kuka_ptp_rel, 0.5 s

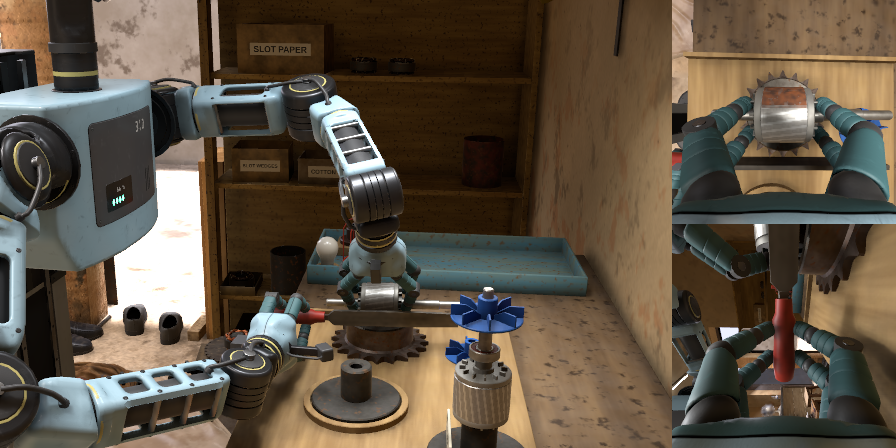R joints 19 49 -57 111 -36 34 -108, 360 17 883, 6 100 -3, 4 -3 -100, 15, tips 18 -15 129, 19 16 130, -19 17 130, -19 -17 130. L joints 97 5 -109 75 -89 102 71, 485 80 901, 0 50 -87, 100 6 3, 64, tips 19 40 131, 19 -40 131, -19 -40 131, -19 40 131. Torso joints 658. Camera 605 -1007 1346, -16 94 -29, 98 17 0

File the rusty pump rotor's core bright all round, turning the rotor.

R: PTP_REL {A1 23.45, A2 8.37, A3 -19.29, A4 11.96, A5 -20.41, A6 -13.65, A7 30.11}
R: GRIP(0.0)
L: PTP_REL {A1 1.03, A2 12.71, A3 5.34, A4 11.78, A5 1.08, A6 -8.72, A7 0.12}
L: GRIP(45.8)
L: SET_thumb({thumb_x 0.0, thumb_y -28.7, thumb_z -13.9})
L: SET_index({index_x 0.0, index_y 37.5, index_z -26.7})
L: SET_middle({middle_x 0.0, middle_y 37.5, middle_z -26.7})
L: SET_ring({ring_x 0.0, ring_y -38.5, ring_z -26.8})
